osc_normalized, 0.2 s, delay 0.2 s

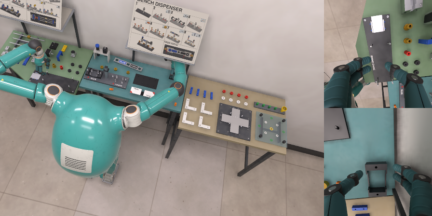R 630 -401 852, 1 0 -100, 100 -5 1, 68, tips 0 -43 145, 12 41 147, -12 42 147. L 313 406 948, 1 0 -100, 98 -18 1, 30, tips 0 24 146, 12 -23 146, -12 -23 146. Base. Camera -600 -367 2462, 49 -1 -87, 21 -97 13

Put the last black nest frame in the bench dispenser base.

[-0.008, -0.004, -0.091, -0.009, 0.002, -0.007, -0.13, 0.000, 0.000, 0.000, 0.000, 0.000, 0.000, 0.000, 0.000, 0.000, 0.000, 0.000, 0.000, 0.000, 0.000, 0.000, 0.53, 0.000, 0.000, 0.000, 0.000, 0.000, 0.000, 0.000, 0.000, 0.000, 0.000, 0.000, 0.000]
